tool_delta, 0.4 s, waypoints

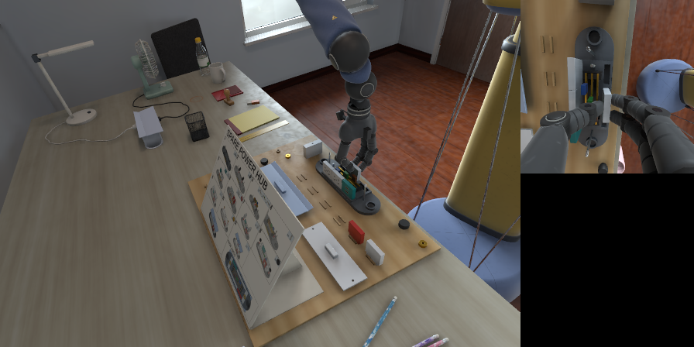R 211 625 725, 1 100 0, 91 -1 41, 6, tips 0 -16 176, 15 13 178, -15 13 178. Camera 707, -9 65 76, 99 13 0

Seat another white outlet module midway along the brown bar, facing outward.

R499499494500502499494t500515494i500489496m500488496
